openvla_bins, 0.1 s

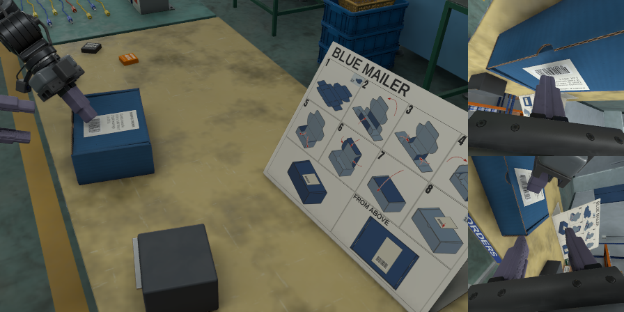R -387 -63 887, 89 9 45, 34 -80 -50, 56. L -305 -86 1001, 60 77 22, 43 -54 72, 0. Base. Camera 1489, 0 -80 -60

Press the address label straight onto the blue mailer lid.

128 128 128 128 128 128 153 119 113 130 128 129 129 109 128 128 128
